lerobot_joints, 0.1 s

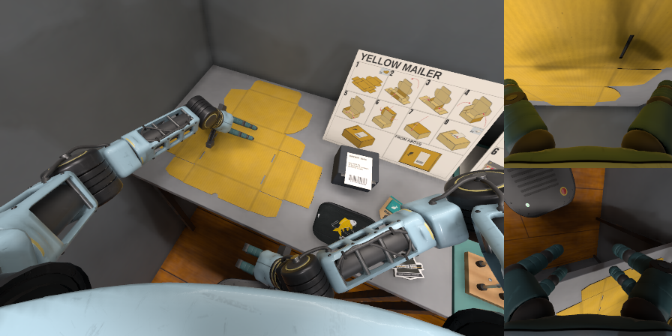R joints 61 28 -124 133 15 -67 54, 206 0 853, 21 36 -91, 26 87 41, 63, tips 19 -40 124, 19 40 124, -19 40 124, -19 -40 124. L joints 49 23 -64 61 42 -44 -70, 658 140 849, 55 -19 -81, 32 95 0, 112, tips 19 94 113, 19 -94 113, -19 -94 113, -19 94 113. Torso joints 784. Base. Head 6 59. Camera 121 7 1468, 51 5 -86, 10 -99 0
{"right_j1.pos": 61.3, "right_j2.pos": 28.1, "right_j3.pos": -123.8, "right_j4.pos": 133.3, "right_j5.pos": 15.0, "right_j6.pos": -66.9, "right_j7.pos": 53.8, "right_grip.pos": 56, "right_thumb_x.pos": 18.6, "right_thumb_y.pos": -39.6, "right_thumb_z.pos": 123.7, "right_index_x.pos": 18.6, "right_index_y.pos": 39.6, "right_index_z.pos": 123.9, "right_middle_x.pos": -18.6, "right_middle_y.pos": 39.6, "right_middle_z.pos": 123.9, "right_ring_x.pos": -18.6, "right_ring_y.pos": -39.6, "right_ring_z.pos": 123.9, "left_j1.pos": 49.0, "left_j2.pos": 23.4, "left_j3.pos": -64.1, "left_j4.pos": 61.1, "left_j5.pos": 42.4, "left_j6.pos": -43.8, "left_j7.pos": -69.8, "left_grip.pos": 100, "left_thumb_x.pos": 18.6, "left_thumb_y.pos": 94.4, "left_thumb_z.pos": 113.1, "left_index_x.pos": 18.6, "left_index_y.pos": -94.5, "left_index_z.pos": 113.0, "left_middle_x.pos": -18.6, "left_middle_y.pos": -94.5, "left_middle_z.pos": 113.0, "left_ring_x.pos": -18.6, "left_ring_y.pos": 94.4, "left_ring_z.pos": 113.0, "t1.pos": 783.9, "forward.pos": 0.0, "left.pos": 0.0, "turn_left.pos": 0.0, "pan.pos": 5.7, "tilt.pos": 59.0}

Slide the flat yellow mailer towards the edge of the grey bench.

{"right_j1.pos": 61.3, "right_j2.pos": 28.1, "right_j3.pos": -123.8, "right_j4.pos": 133.3, "right_j5.pos": 15.0, "right_j6.pos": -66.9, "right_j7.pos": 53.8, "right_grip.pos": 57, "right_thumb_x.pos": 18.6, "right_thumb_y.pos": -39.8, "right_thumb_z.pos": 123.8, "right_index_x.pos": 18.6, "right_index_y.pos": 39.7, "right_index_z.pos": 123.8, "right_middle_x.pos": -18.6, "right_middle_y.pos": 39.7, "right_middle_z.pos": 123.8, "right_ring_x.pos": -18.6, "right_ring_y.pos": -39.7, "right_ring_z.pos": 123.8, "left_j1.pos": 48.4, "left_j2.pos": 22.5, "left_j3.pos": -64.4, "left_j4.pos": 58.9, "left_j5.pos": 42.3, "left_j6.pos": -42.1, "left_j7.pos": -70.3, "left_grip.pos": 100, "left_thumb_x.pos": 18.6, "left_thumb_y.pos": 94.9, "left_thumb_z.pos": 113.4, "left_index_x.pos": 18.6, "left_index_y.pos": -94.7, "left_index_z.pos": 113.0, "left_middle_x.pos": -18.6, "left_middle_y.pos": -94.7, "left_middle_z.pos": 113.0, "left_ring_x.pos": -18.6, "left_ring_y.pos": 94.7, "left_ring_z.pos": 113.0, "t1.pos": 783.9, "forward.pos": 0.0, "left.pos": 0.0, "turn_left.pos": 0.0, "pan.pos": 5.9, "tilt.pos": 59.0}
